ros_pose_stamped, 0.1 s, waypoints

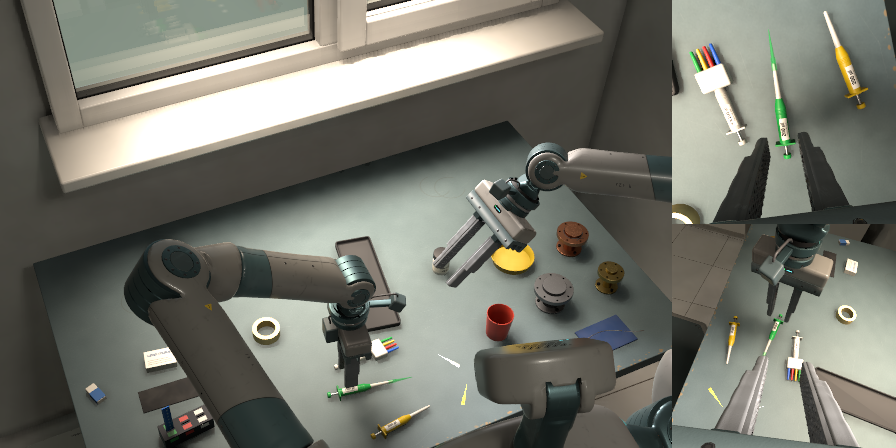R 546 -115 1000, -4 64 -76, 99 15 7, 36. L 512 83 821, 0 0 -100, -100 6 0, 32. Camera -414 412 2231, 66 -22 -72, -31 -95 0
right_pose: {position: {x: 0.5457, y: -0.1149, z: 0.9998}, orientation: {x: -0.602, y: -0.721, z: -0.249, w: 0.237}}
right_gripper: {position: 0.0359}
left_pose: {position: {x: 0.5117, y: 0.0835, z: 0.8215}, orientation: {x: 0.687, y: -0.727, z: 0.001, w: 0.000}}
left_gripper: {position: 0.0321}

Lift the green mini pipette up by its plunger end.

right_pose: {position: {x: 0.5456, y: -0.1148, z: 1.0000}, orientation: {x: -0.602, y: -0.721, z: -0.249, w: 0.237}}
left_pose: {position: {x: 0.5110, y: 0.0851, z: 0.7793}, orientation: {x: 0.685, y: -0.728, z: -0.001, w: 0.001}}
